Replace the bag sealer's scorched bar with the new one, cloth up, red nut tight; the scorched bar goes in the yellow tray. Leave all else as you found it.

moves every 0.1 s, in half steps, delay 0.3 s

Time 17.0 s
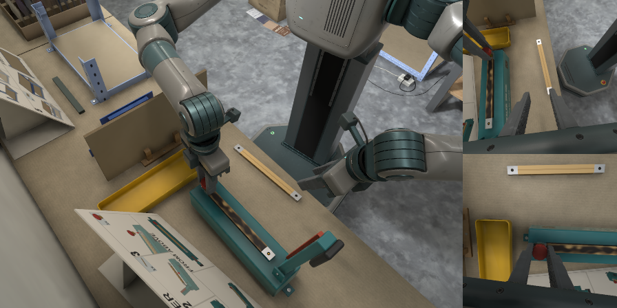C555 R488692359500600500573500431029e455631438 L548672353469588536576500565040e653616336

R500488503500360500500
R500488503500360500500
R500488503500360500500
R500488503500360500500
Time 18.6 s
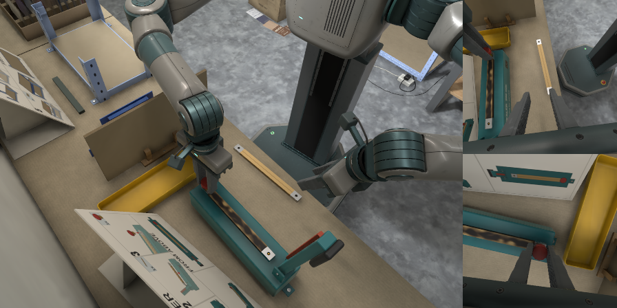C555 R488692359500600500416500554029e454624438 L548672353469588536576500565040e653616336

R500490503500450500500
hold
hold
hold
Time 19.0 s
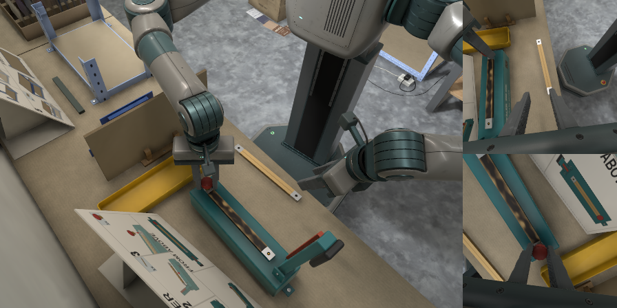C555 R488692359500600500401500488029e454623438 L548672353469588536576500565040e653616336

R500494503500518500511
R500496503500540500500
R501500506500576500500
R501506506500608500500
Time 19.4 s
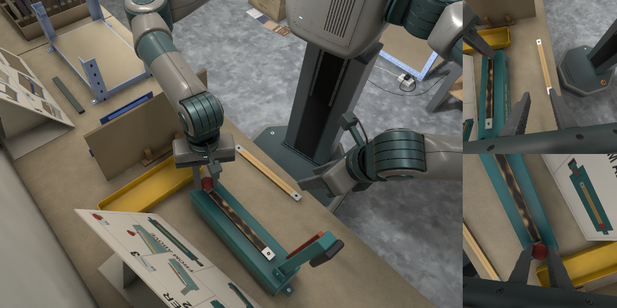C555 R488692359500600500401500484029e454623438 L548672353469588536576500565040e653616336

R499504504500630500500
R499500504500638500500
R499498504500640500500e504518498
R500498503500640500500
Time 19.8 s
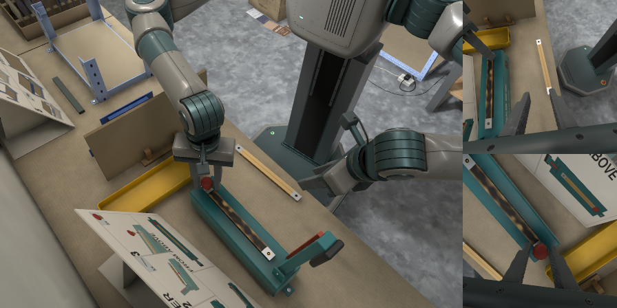C555 R488691359500600500405500530040e454624438 L548672353469588536576500565040e653616335

R500498503500640500500
R500498503500640500500
R500498503500640500500
R500498503500640500500
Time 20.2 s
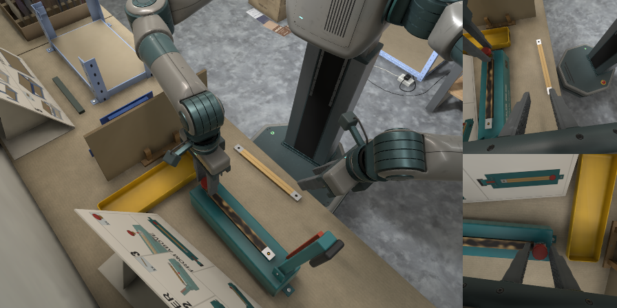C555 R488692359500600500458500591040e454626438 L548672353469588536576500565040e653616336

R499498504500640500500
R499498504500640500500
R499498504500640500500
R500498503499640502500
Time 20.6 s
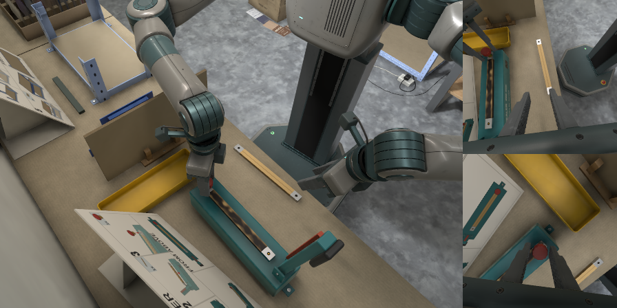C555 R488692359500600500529500596040e455627438 L548672353469588536576500565040e653616335

R500498503499640502500
R500498503499640502500
R500498503500640500500
R500498503500640500500
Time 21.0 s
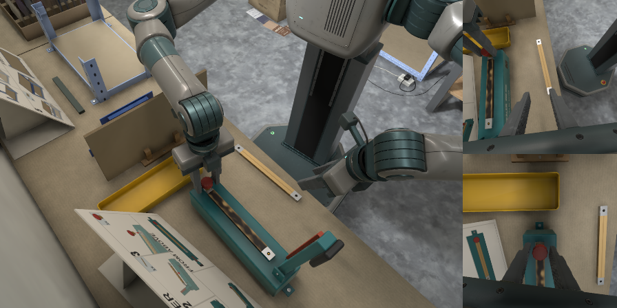C555 R488692360500600500591500542040e455629438 L548672353469588536576500565040e653616336

R500498503500640500500
R500498503500640500500
R500498503500640500500
R500498503499638502500e507520498
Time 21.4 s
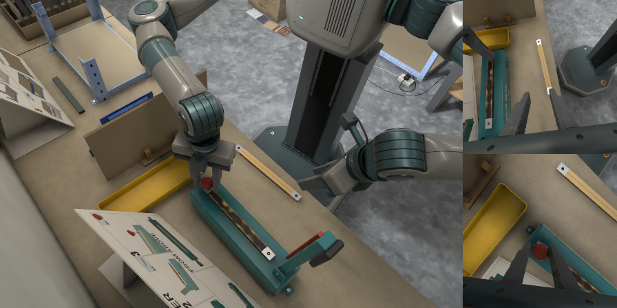C555 R488692359500600500592500461040e455630438 L548672353469588536576500565040e653616336

R500498503499638502500
R500498503500640500500
R500496503500640500500
R499498504500632500500
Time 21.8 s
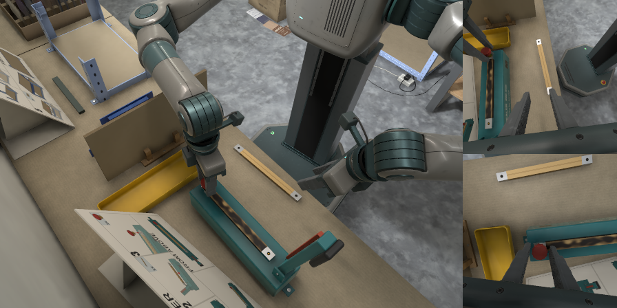C555 R488692359500600500534500406040e455633438 L548672353469588536576500565040e653616336

R499498504500594500500
R499498504500550500500
R500498503
R500498503500502500461
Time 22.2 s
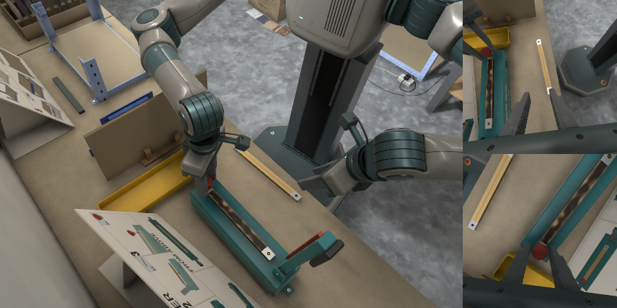C555 R488692359500600500447500415040e456637438 L548672353469588536576500565040e653616335

R500498503500500500500
hold
hold
R500496503500496500500
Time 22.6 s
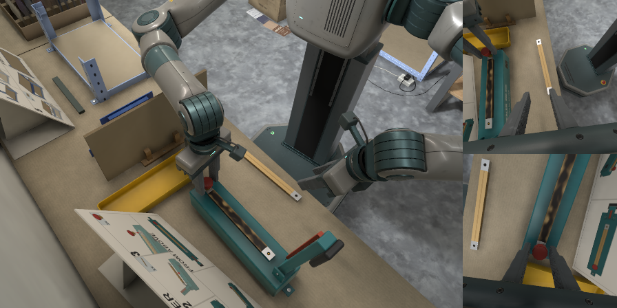C555 R488692359500600500436500423029e456637438 L548672353469588536576500565040e653616336

R500492503500484500500
R500488503500462500500
R500488503500426500500
R500488503500394500500
R500488503500372500500
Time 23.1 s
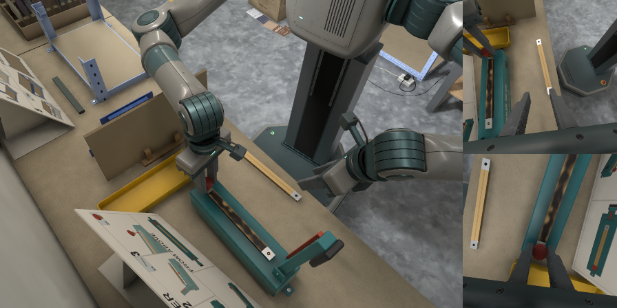C555 R488692359500600500440500420028e456636438 L548672353469588536576500565040e653616335

R500488503500364500500
R500488503500360500500
R500488503500360500500
R500488503500360500500
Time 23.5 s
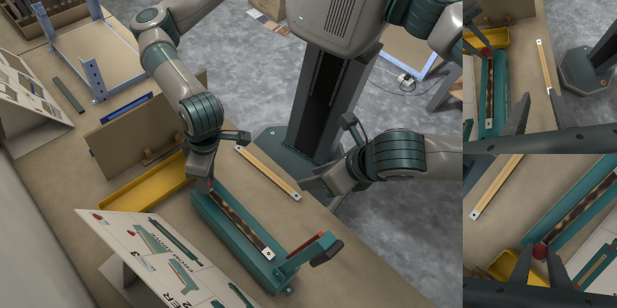C555 R488692359500600500497500400028e456634438 L548672353469588536576500565040e653616336

R500488503500360500500
R500488503500360500500
R500488503500360500500
R500488503500360500500
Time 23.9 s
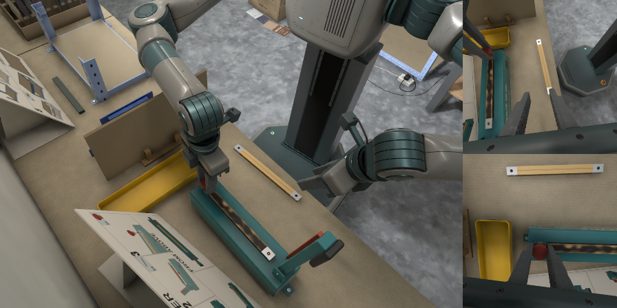C555 R488692359500600500572500431028e455631438 L548672353469588536576500565040e653616336

R500488503500360500500
R500488503500360500500
R500488503500360500500
R500488503500360500500
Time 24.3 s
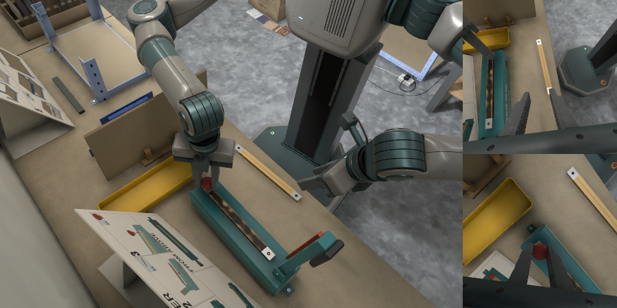C555 R488692359500600500600500506028e455629438 L548672353469588536576500565040e653616336

R500488503500360500500
R500488503500360500500
R500488503500360500500
R500490503500360500500
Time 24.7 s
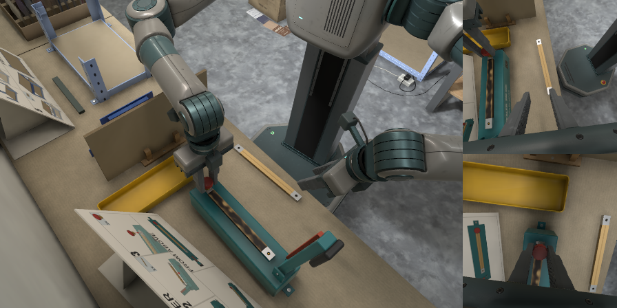C555 R488692359500600500570500571028e454627438 L548672353469588536576500565040e653616336

R500490503500360500500
R500490503500360500500
R500490503500360500500
R500490503500360500500
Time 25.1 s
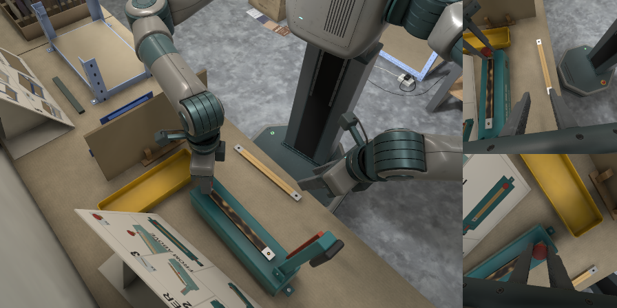C555 R488692359500600500494500600028e454626438 L548672353469588536576500565040e653616336

R500490503500360500500
R500490503500360500500
R500490503500368500500
R500490503500406500500
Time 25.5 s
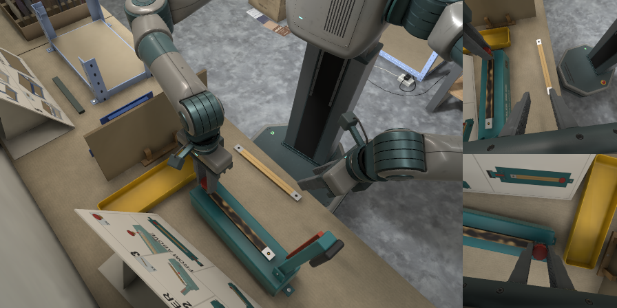C555 R488691359500600500422500563028e454624438 L548672353469588536576500565040e653616336

hold
R500490503500484500500
hold
hold
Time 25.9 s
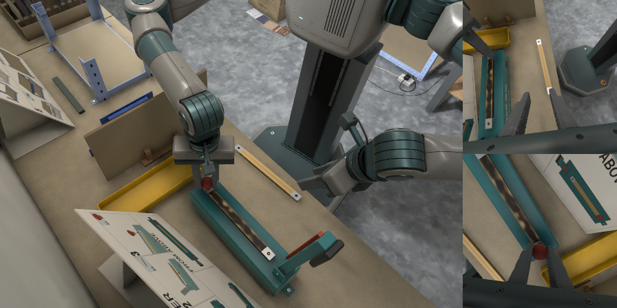C555 R488691359500600500401500488028e454623438 L548672353469588536576500565040e653616336

R500494503500518500511
R500498503500538500500
R499500504500576500500
R501506506500608500500
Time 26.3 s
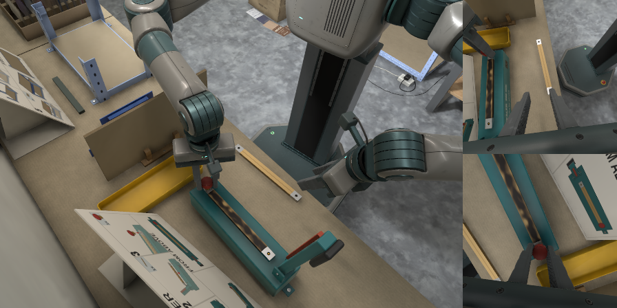C555 R488691359500600500401500485028e454623438 L548672353469588536576500565040e653616336

R499502504500630500500
R499500504501638498500e505518497
R499498504501640498500
R500498503500640500500
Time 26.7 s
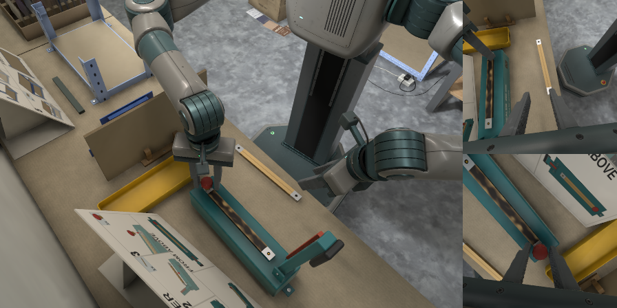C555 R488691359500600500402500521039e454623438 L548672353469588536576500565040e653616336

R500498503500638500500
R502498504500638500500
R500498503500640500500
R499498504500640500500
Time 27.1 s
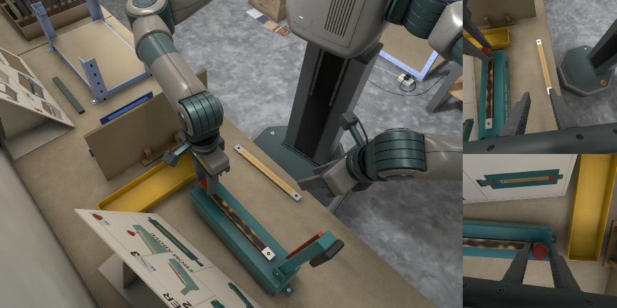C555 R488691359500600500459500591039e454626438 L548672353469588536576500565040e653616335

R500498503500640500500
R500498503500640500500
R500498503500640500500
R500498503499640502500
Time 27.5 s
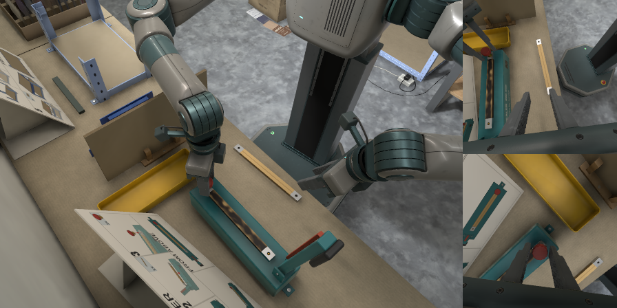C555 R488691359500600500530500596039e455627438 L548672353469588536576500565040e653616336

R500498503499640502500
R500498503500640500500
R500498503500638500500
R499498504500638500500
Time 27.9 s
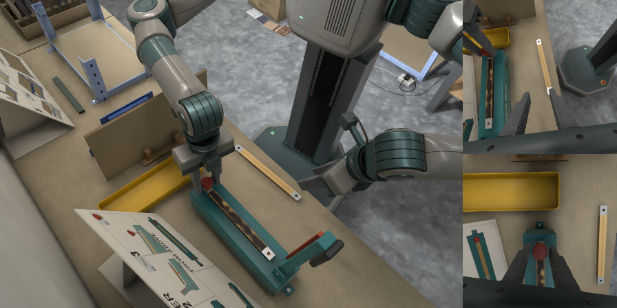C555 R488691359500600500594500533039e455629438 L548672353469588536576500565040e653616336

R499498504500640500500e506522499
R499498504500640500500
R500498503500640500500
R500498503500640500500
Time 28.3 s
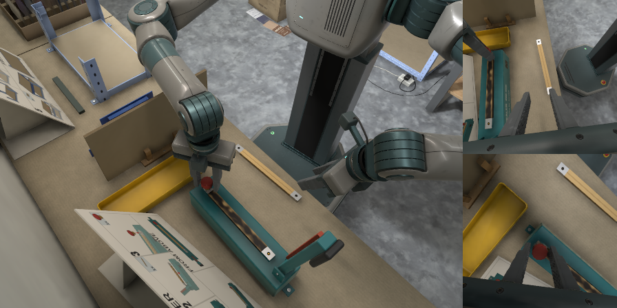C555 R488691359500600500588500453039e455631438 L548672353469588536576500565040e653616336

R500498503500640500500
R500498503500640500500
R500498503500638500500
R500498503500632500500
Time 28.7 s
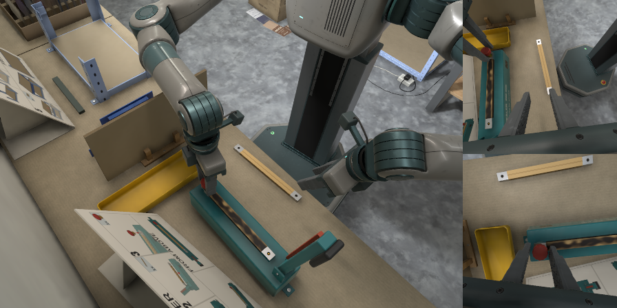C555 R488691359500600500524500403039e456634438 L548672353469588536576500565040e653616336

R500498503500594500500
hold
hold
R499498504502502501461
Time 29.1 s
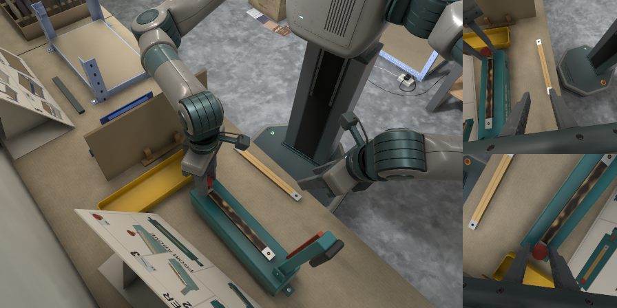C555 R488691359500600499447500415039e456637438 L548672353469588536576500565040e653616336

hold
R499498504500500500500
hold
R499498504500498500500
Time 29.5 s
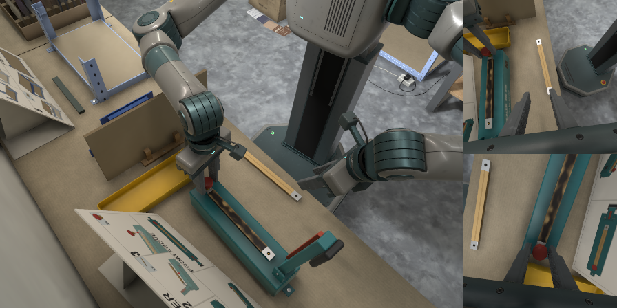C555 R488691359500600500436500423028e457637438 L548672353469588536576500565040e653616336

R499494504500484500500
R499490504500462500500
R499488504500426500500
R499488504500392500500
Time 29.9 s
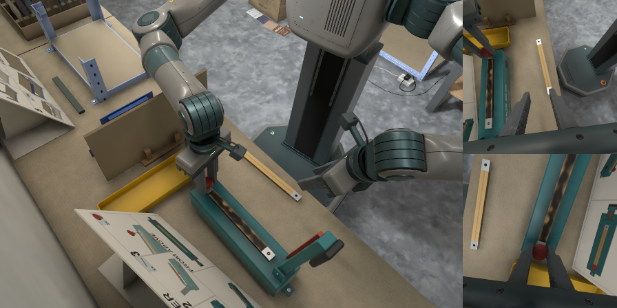C555 R488691359500600500436500423028e457637438 L548672353469588536576500565040e653616336

R500488503500370500500
R500488503500362500500
R500488503500360500500
R500488503500360500500
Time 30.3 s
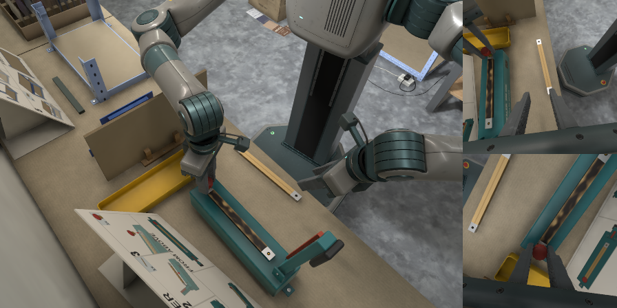C555 R488691359500600500468500405028e456636438 L548672353469588536576500565040e653616336

R500488503500360500500
R500488503500360500500
R500488503500360500500
R500488503498360499500
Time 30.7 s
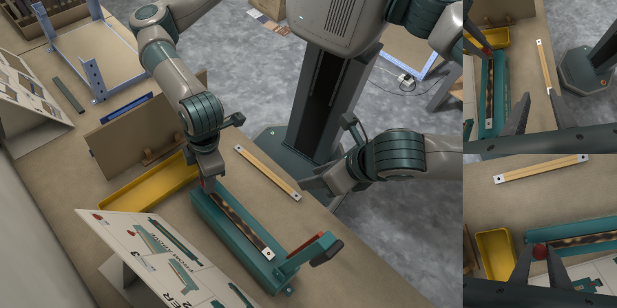C555 R488691360500600500548500412028e455632438 L548672353469588536576500565040e653616336

R500490503498360499500
R500490503498360499500
R500490503500360500500
R500490503500360500500
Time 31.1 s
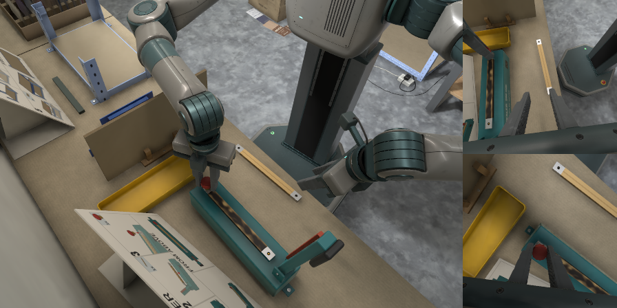C555 R488691360500600500599500486028e455629438 L548672353469588536576500565040e653616336

R500490503498360499500
R500490503498360499500
R500490503500360500500
R500490503500360500500
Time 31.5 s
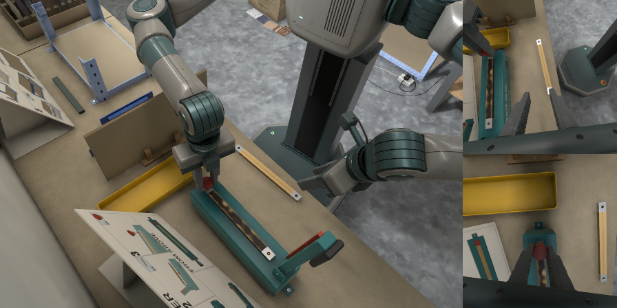C555 R488691360500600500583500556028e455628438 L548672353469588536576500565040e653616336

R500490503500360500500
R500490503500360500500
R500490503500360500500
R500490503500360500500
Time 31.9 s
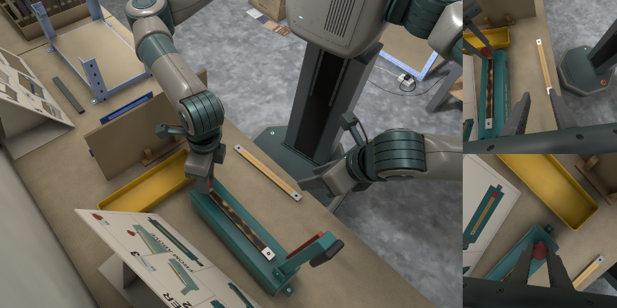C555 R488691359500600500504500600028e454625438 L548672353469588536576500565040e653616336

R500490503500360500500
R500490503500360500500
R500490503500360500500
R500490503500368500500
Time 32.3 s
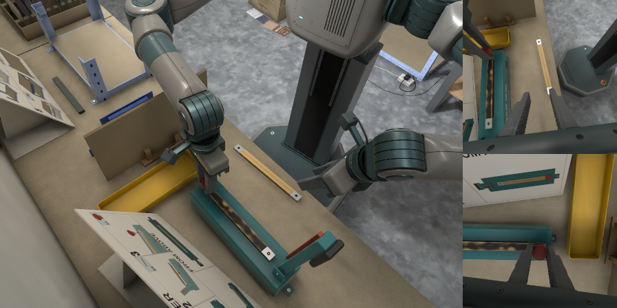C555 R488691359500600500437500577028e454624438 L548672353469588536576500565040e653616336

R500490503500406500500
hold
hold
hold
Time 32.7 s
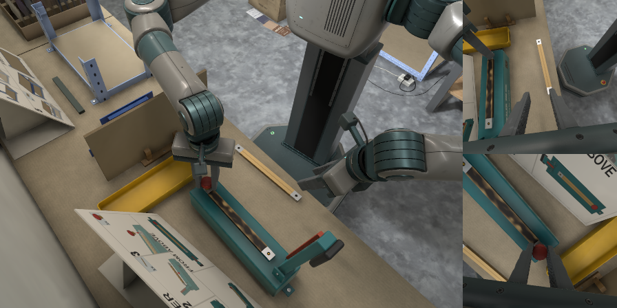C555 R488691359500600500400500506028e454623438 L548672353469588536576500565040e653616336

hold
R499494504500516500511
R499498504500538500500
R501500506500576500500e504516498
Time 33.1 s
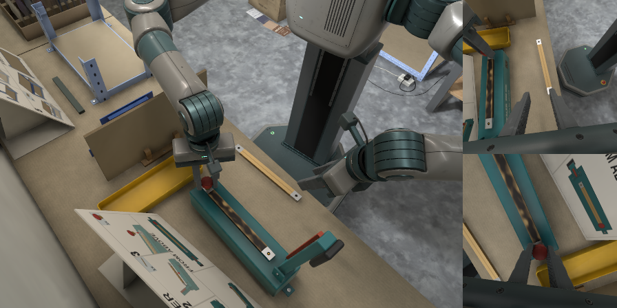C555 R488691359500600500401500484028e454623438 L548672353469588536576500565040e653616336

R501506506500608500500
R500504503500630500500
R500500503500638500500
R500498503501640498500
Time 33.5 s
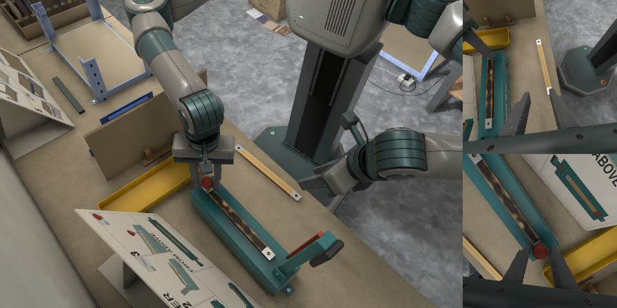C555 R488691359500600500402500521039e454624438 L548672353469588536576500565040e653615336

R499498504500640500500
R499498504500640500500
R500498503500640500500
R500498503500640500500
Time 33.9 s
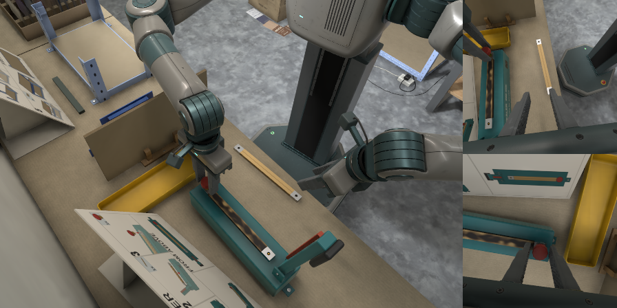C555 R488691359500600500440500580039e454625438 L548672353469588536576500565040e653615335

R500498503500640500500
R500498503500638500500
R500498503500638500500
R500498503500640500500
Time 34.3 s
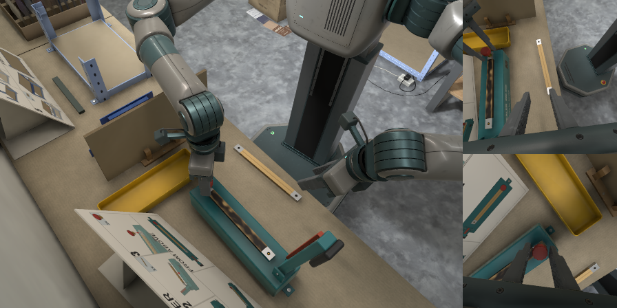C555 R488691359500600500530500596039e455627438 L548672353469588536576500565040e653615336

R500498503500640500500
R500498503499640502500
R500498503499640502500
R500498503499640502500
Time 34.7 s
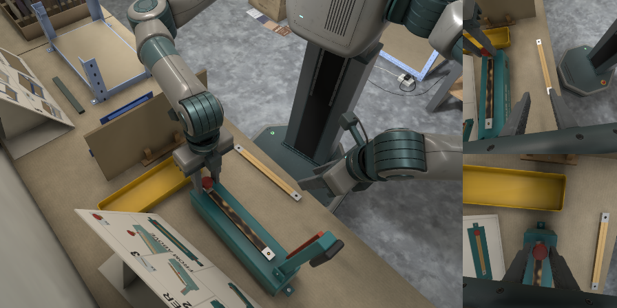C555 R488691359500600501585500552039e455628438 L548672353469588536576500565040e653615336

R499498504500640500500
R499498504500640500500
R500498503500640500500
R500498503500640500500
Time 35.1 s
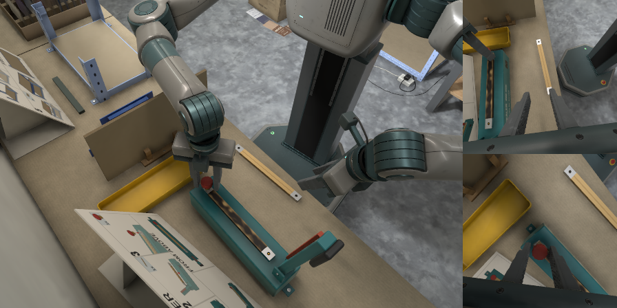C555 R488691359500600500596500472039e455630438 L548672353469588536576500565040e653615336

R500498503500638500500
R500498503500640500500
R500498503500640500500
R499498504500640500500
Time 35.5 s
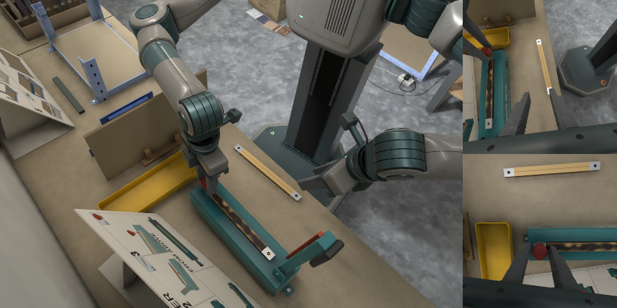C555 R488691359500600500543500410039e456633438 L548672353469588536576500565040e653615336

R499498504500632500500e509524495
R499498504500594500500
R500498503
hold
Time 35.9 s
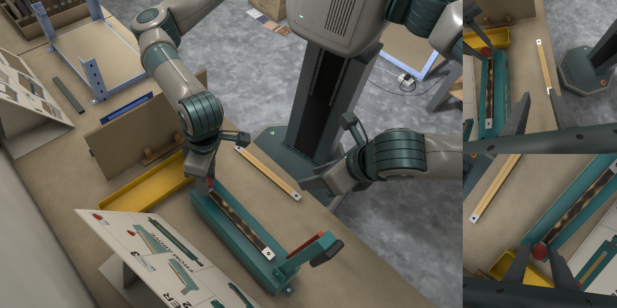C555 R488691359500600500463500407039e456635438 L548672353469588536576500565040e653615336

R500498503500502500461
hold
hold
hold
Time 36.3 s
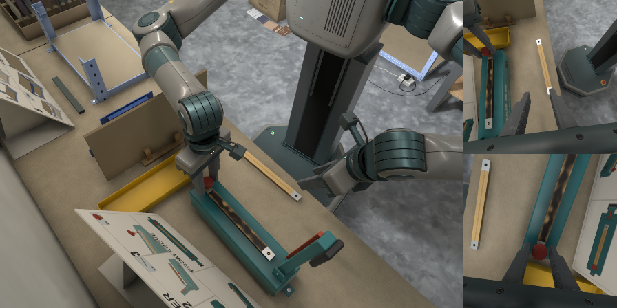C555 R488691359500600500436500423029e457638438 L548672353469588536576500565040e653616336

R500498503500498500500
R500494503500484500500
R500490503500462500500
R500488503500426500500
R500488503500394500500
R500488503499372502500
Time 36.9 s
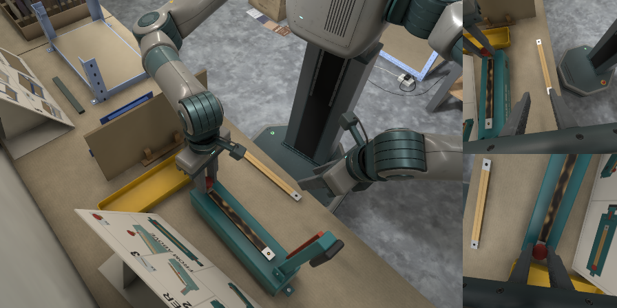C555 R488691359500600500438500422029e457638438 L548672353469588536576500565040e653616336

R500488503499362502500
R500488503500360500500
R500488503500360500500
R500488503500360500500
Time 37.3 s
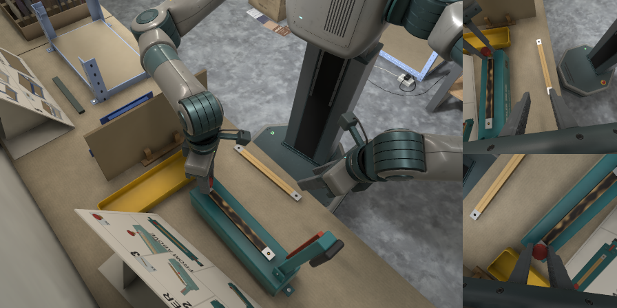C555 R488691359500600500487500401029e456635438 L548672353469588536576500565040e653616336

R500488503498360499500
R500488503498360499500
R500488503498360499500
R500488503498360499500
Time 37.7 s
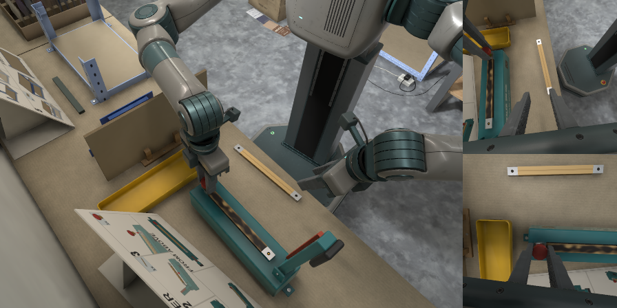C555 R488691359500600500565500424029e455632438 L548672353469588536576500565040e653616336

R500488503498360499500
R500488503498360499500
R500490503498360499500
R500490503498360499500
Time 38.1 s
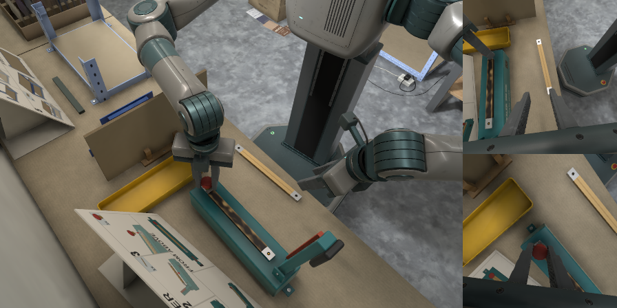C555 R488691359500600500600500507029e455629438 L548672353469588536576500565040e653616336

R500490503498360499500
R500490503500360500500
R500490503500360500500
R500490503500360500500
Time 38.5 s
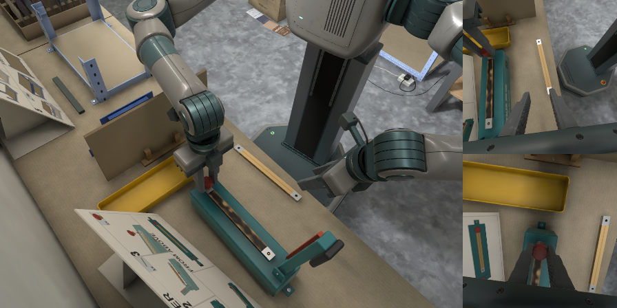C555 R488691359500600500562500579029e454627438 L548672353469588536576500565040e653616336

R500490503500360500500
R500490503500360500500
R500490503500360500500
R500490503500360500500
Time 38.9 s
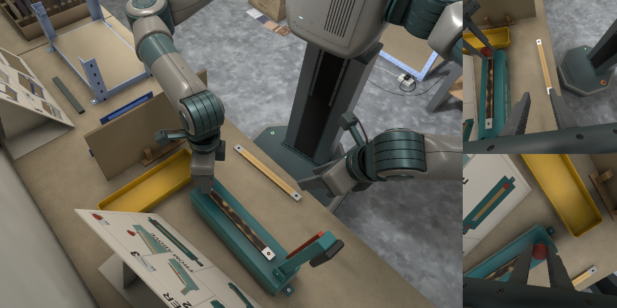C555 R488691359500600500494500600029e454626438 L548672353469588536576500565040e653616336

R500490503500360500500
R500490503500360500500
R500490503500368500500
R500490503500408500500
